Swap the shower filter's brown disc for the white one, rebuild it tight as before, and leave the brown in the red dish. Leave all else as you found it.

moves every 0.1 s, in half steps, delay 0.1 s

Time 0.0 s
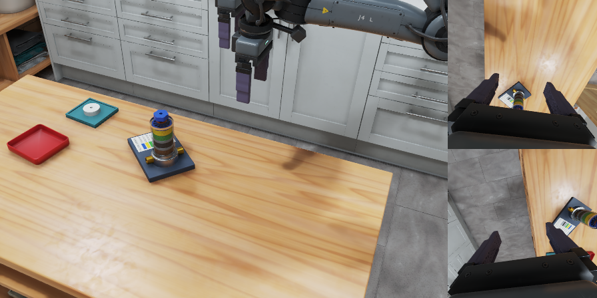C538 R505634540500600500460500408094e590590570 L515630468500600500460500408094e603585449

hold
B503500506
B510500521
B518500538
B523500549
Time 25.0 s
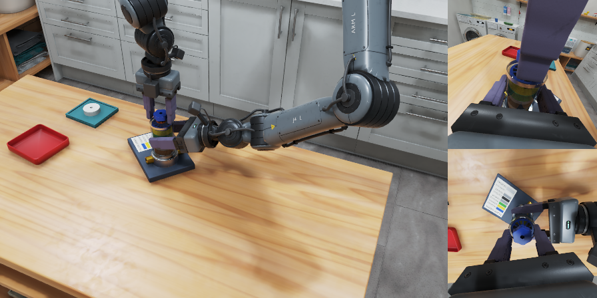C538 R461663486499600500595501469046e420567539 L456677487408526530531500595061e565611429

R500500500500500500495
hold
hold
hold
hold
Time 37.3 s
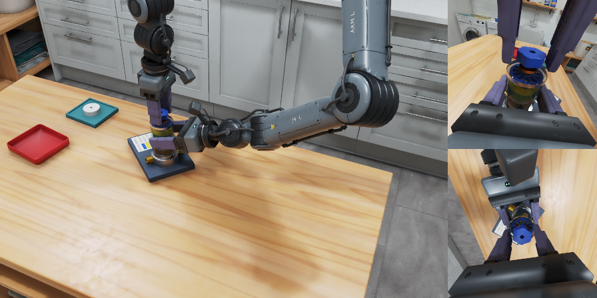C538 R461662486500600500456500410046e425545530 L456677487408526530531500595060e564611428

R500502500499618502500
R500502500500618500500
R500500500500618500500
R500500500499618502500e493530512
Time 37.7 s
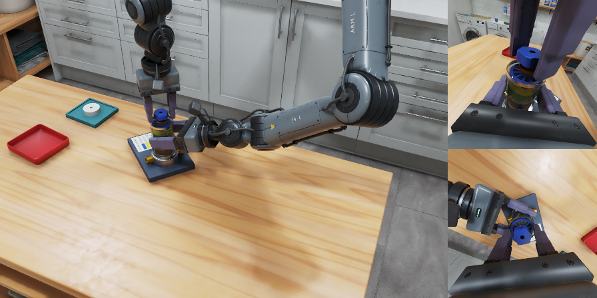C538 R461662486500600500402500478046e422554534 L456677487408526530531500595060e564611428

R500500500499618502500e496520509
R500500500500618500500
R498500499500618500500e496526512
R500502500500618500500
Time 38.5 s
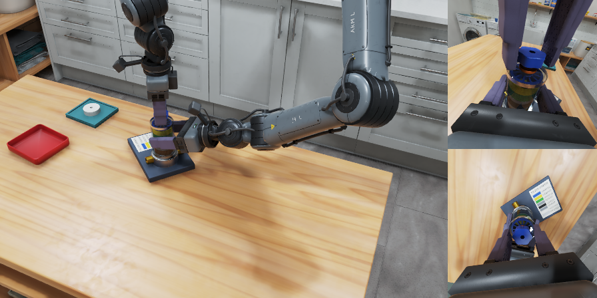C538 R461662486499600500501500600046e420564538 L456677487408526530531500595060e564611428

R500500500500618500500
R500500500500618500500e500500500
R500500500500620500500e501498498
R501500498499620502500e501496498
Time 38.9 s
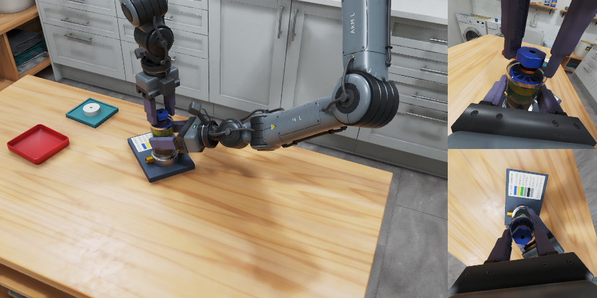C538 R461662486500600500578500562046e420564538 L456677487408526530531500595060e564611428

R500500500499618502500e499502502
R500500500500610500500
R500500500500568500500
R500500500500524500500
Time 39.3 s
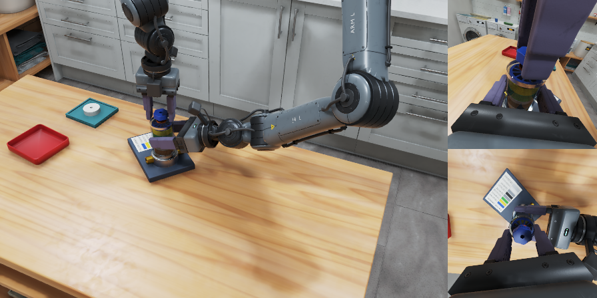C538 R461662486499600500598501479046e420565539 L456677487408526530531500595060e564611428

hold
hold
R500500500500500500495
hold
R500500500500500500495
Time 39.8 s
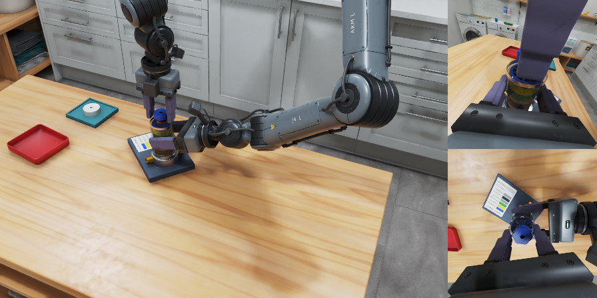C538 R461662486499600500595501469046e420566539 L456677487408526530531500595060e564611428

R500500500500500500495
R500500500500500500495
hold
R500500500500498500495
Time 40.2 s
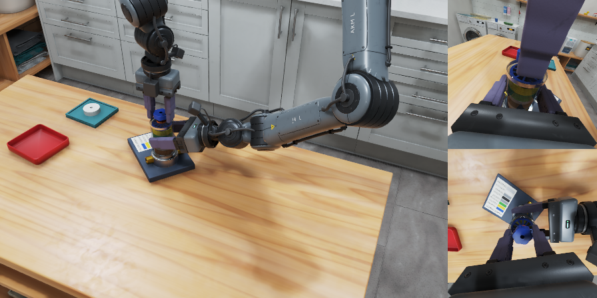C538 R461662486499600500595501469040e420566539 L456677487408526530531500595060e564611428

R500500500500498500495
R500500500500500500500
R500500500500500500495
R500500500500492500504
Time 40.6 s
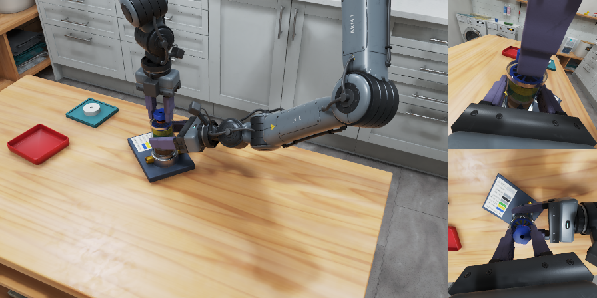C538 R461662486499600500595501469035e420566539 L456677487408526530531500595060e564611428

R500500500500450500500
R500500500500406500500e501468488
R500500500500386500500
R500500500500382500500
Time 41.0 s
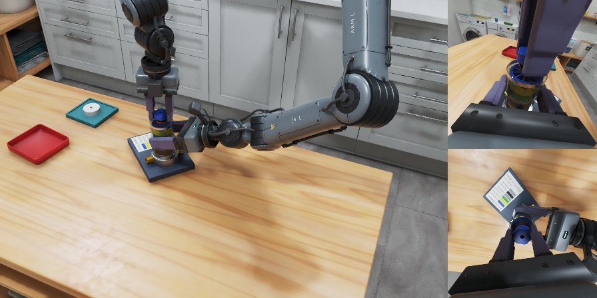C538 R461662486499600500600501506035e420563538 L456677487408526530531500595060e564611428

R500500500500382500500
R500500500502382501500e507462483
R499500502502382501500
R497500500500382500500
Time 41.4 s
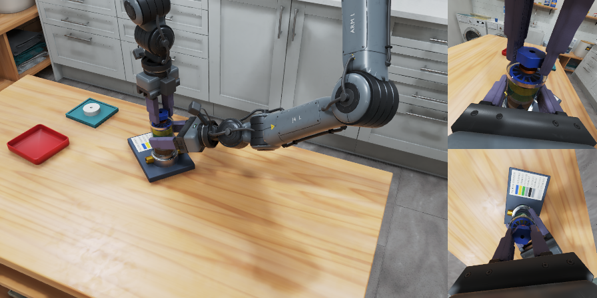C538 R461662486500600500558500581035e421556535 L456677487408526530531500595060e564611428

R498500499500382500500e511462481
R498500499502382501500
R498498499502382501500
R498498499500380500500e521458478
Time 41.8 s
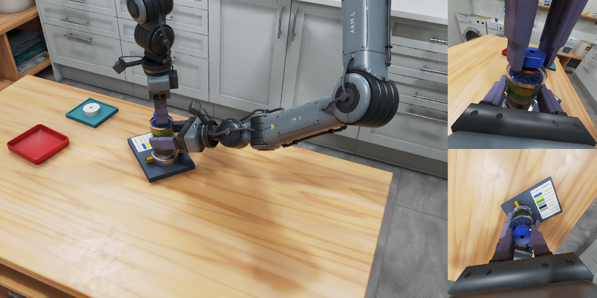C538 R461662486500600500473500596035e424548531 L456677487408526530531500595060e564611428

R498498499500380500500
R498498499500382500500
R500498497500382500500
R500498497500382500500e518478486
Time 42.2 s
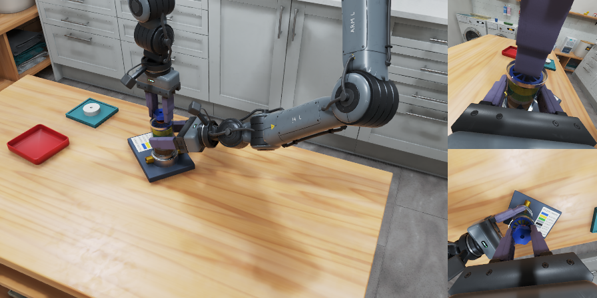C538 R461662486500600500408500538035e428539527 L456677487408526530532500595060e564611428

R500498497500382500500e506492495
R500498497500382500500e505496496
R500498497500382500500e505498496
R500498497500382500500e500502500
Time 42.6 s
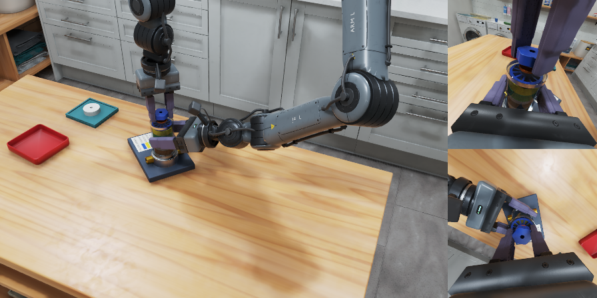C538 R461662486500600500412500452035e430536525 L456677487408526530531500595060e564611428

R501498498500380500500e501500498
R501498498500380500500e501500498
R501498498500382500500
R501498498500390500500
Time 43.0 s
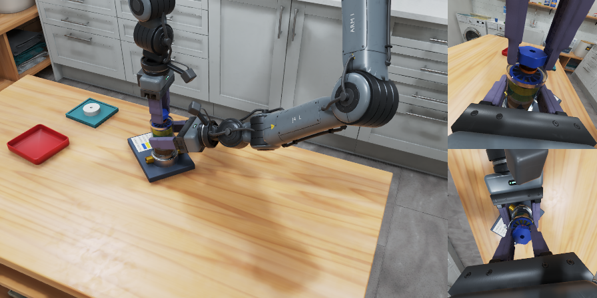C538 R460662486500600500484500401035e430536525 L456677487408526530532500595060e564611428

R501498498502430501500
hold
hold
hold
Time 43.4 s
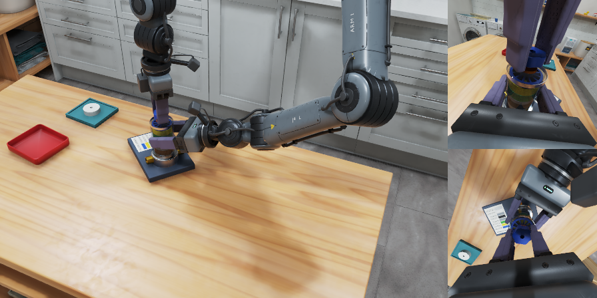C538 R460662486499600500536500407035e434533523 L456677487408526530531500595060e564611428

R500498500500500500511
hold
hold
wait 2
R500500500
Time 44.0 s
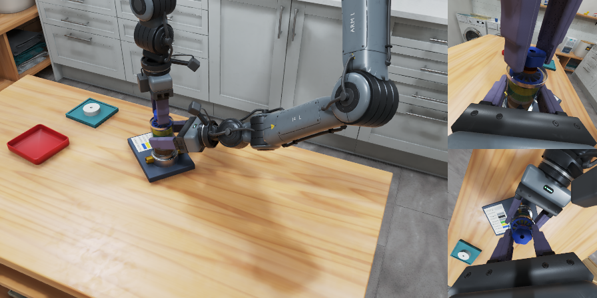C538 R461662486499600500536500407046e434533523 L456677487408526530531500595060e564611428

R500502500500528500500e481526513
R500502500500574500500
R499500502500604500500
R500500500500614500500
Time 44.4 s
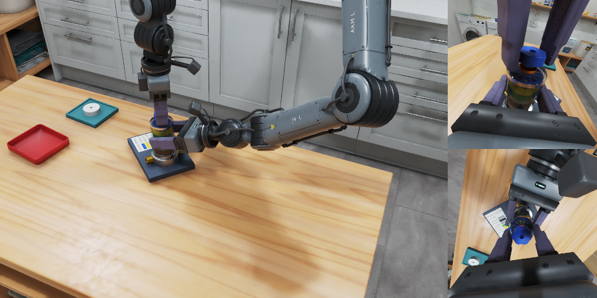C538 R461662486500600500511500401046e430537525 L456677487408526530531500595060e564611428

R502500501500616500500
R500500500499618502500
R500500500499618502500
R500500500500616500500
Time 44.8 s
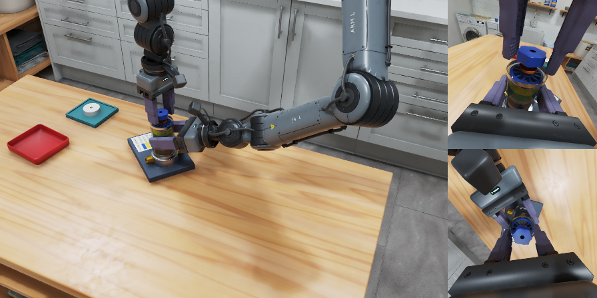C538 R461662486499600500430500428046e425545530 L456677487408526530531500595060e564611428

R500500500500616500500
R500500500499616502500
R500502500499616502500
R500502500500616500500
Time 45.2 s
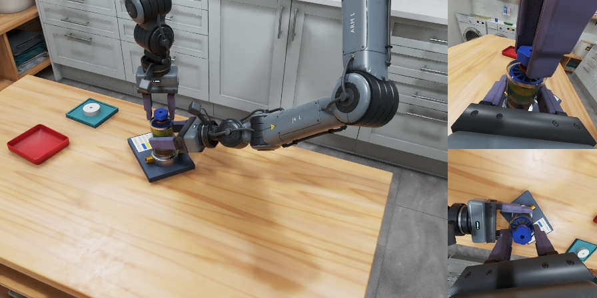C538 R461662486499600500400499508046e421554534 L456677487408526530531500595060e564611428

R500500500500616500500e496518509
R500500500499616502500
R500500500499616502500
R502500501500616500500e497526510
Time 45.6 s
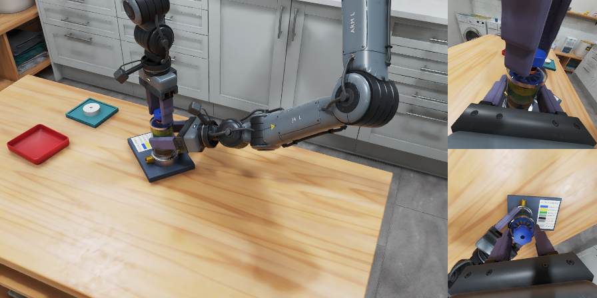C538 R461662486499600500443499582046e420560537 L456677487408526530531500595060e564611428

R500500500500616500500e499512504
R500500500500616500500e499500502
R500500500500616500500e500500500
R500500500499616502500e500498500
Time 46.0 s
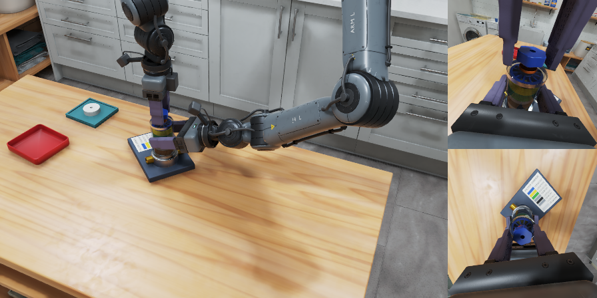C538 R461662486500600500528500596046e420563538 L456677487408526530531500595060e564611428

R500500500499618502500e499500502
R500500500500616500500e500498500
R500500500500616500500e500500500
R500500500500618500500e500500500
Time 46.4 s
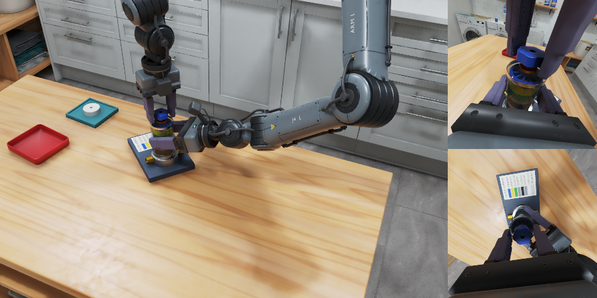C538 R461662486499600500592500540046e420563538 L456677487408526530531500595060e564611428

R500500500500590500500e499498502
R500500500500542500500
hold
R500500500500502500500
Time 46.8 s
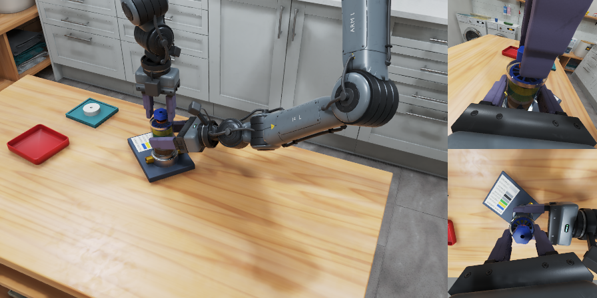C538 R461662486500600500598501478046e420563538 L456677487408526530532500595060e564611428

hold
hold
R500500500500498500495
hold
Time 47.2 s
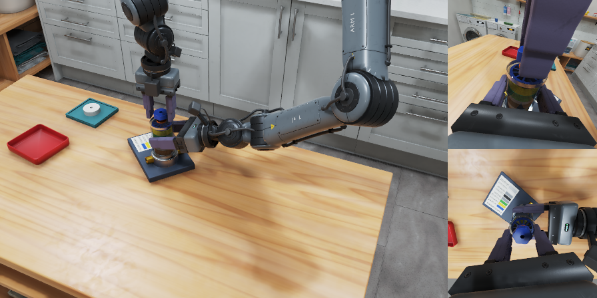C538 R461662486500600500597501477046e420563538 L456677487408526530531500595060e564611428

R500500500500500500495
hold
R500500500500500500495
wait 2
R500500500500500500495
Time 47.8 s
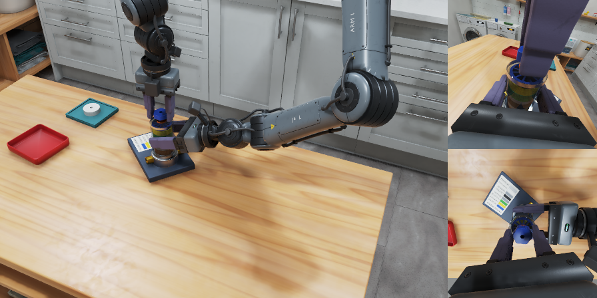C538 R461662486499600500597501478041e420563538 L456677487408526530531500595060e564611428

hold
R500500500500500500495
hold
R500500500500500500495
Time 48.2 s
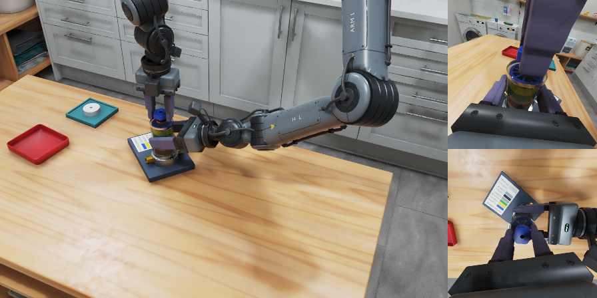C538 R461662486500600500597501478036e420563538 L456677487408526530531500595060e564611428

R500500500500474500504
R500500500500426500500e500476493
R500500500500394500500
R500500500500386500500e505462484
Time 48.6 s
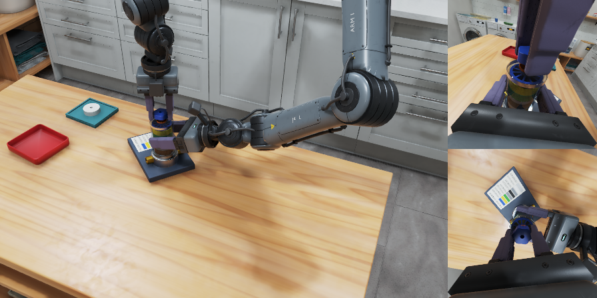C538 R461662486499600500599501514036e420561537 L456677487408526530531500595060e564611428

R500500500500384500500
R500500500500384500500
R500500500500384500500e511464481
R498500499502384501500
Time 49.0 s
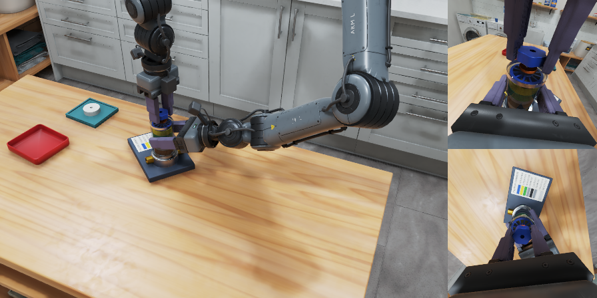C538 R461662486500600500553501585036e421554534 L456677487408526530531500595060e565611428

R498500499502382501500
R498500499502382501500e518462479
R498500499502384501500
R498500499502384501500
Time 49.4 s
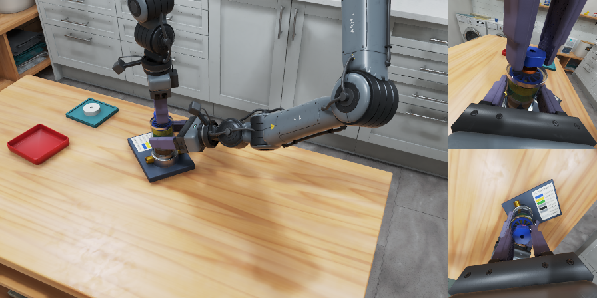C538 R461662486500600500467500594036e424545530 L456677487408526530532500595060e564611428

R498500499502384501500e523464479
R498500499502384501500e514476488
R498500499502384501500e508494493
R498500499502384501500e508496493
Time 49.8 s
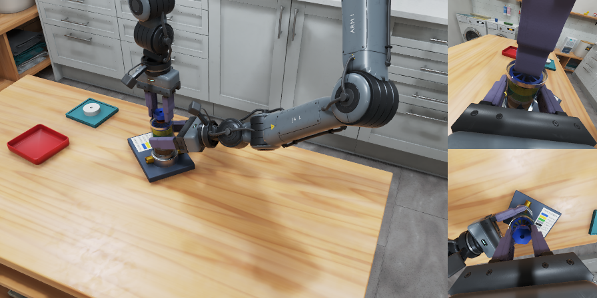C538 R461662486500600500406500535036e428539527 L456677487408526530532500595060e564611428

R500500497500382500500e501500498
R500500497500382500500e501500498
R500500497500384500500e501500498
R501500498500384500500e500500500
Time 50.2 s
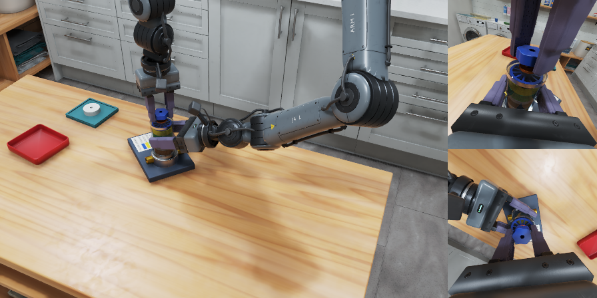C538 R461662486500600500414500449036e429538526 L456677487408526530531500595060e564611428

R501500498500384500500e500500500
R500500500500384500500e500500500
R500500500500384500500e500502500
R500500500501384498500
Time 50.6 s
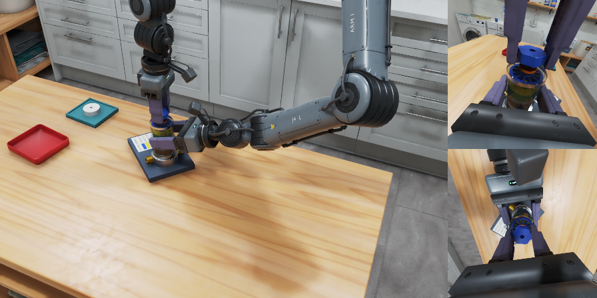C538 R461662486499600500484500401036e429538526 L456677487408526530531500595060e564611428

R500498500501410498500
R500496500500456500500
R500496500
R500498500
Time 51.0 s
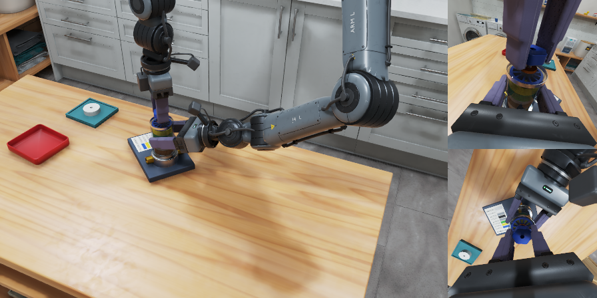C538 R461661486500600500536500407036e431535525 L456677487408526530531500595060e564611428

hold
hold
R500478500
R499458504500502500500
R494460515500508500500
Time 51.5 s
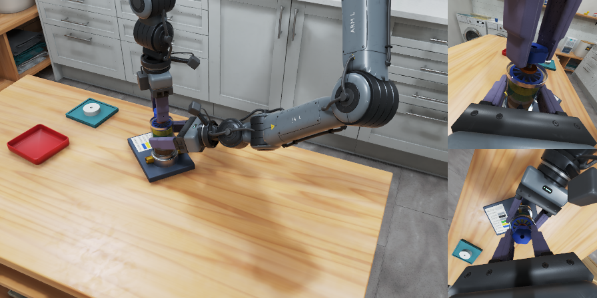C538 R461659486500600500536500407036e431534525 L456677487408526530531500595060e564611428

R489476532500516500500
R483490550500524500500
R478506563500532500500e448522556 L500496500
R476528569500534500500e436558570 L500476500
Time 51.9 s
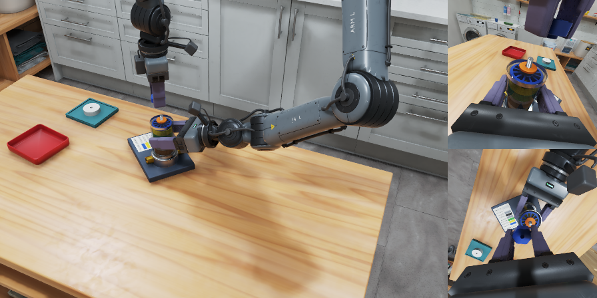C538 R458653492500600500525500403036e426529532 L456677487408526530531500595060e564611428

R476548569501534498500e436588577 L500454500
R480562565500532500500e444606583 L500438500
R478572563500530500500e463600574 L500432500
R478578563500530500500e477582565 L500432500
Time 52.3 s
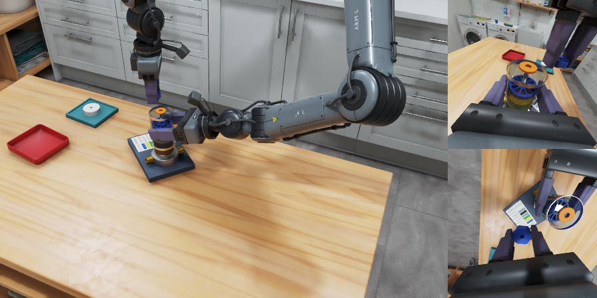C538 R453662507500600500499500400036e413546548 L456668487408526530531500595060e566607425

R478578563500532500500e482578571 L500432500
R479576562500532500500e488574573 L500432500
R479576562500530500500e494574582 L500434500
R480572557500528500500e501564573 L499438494
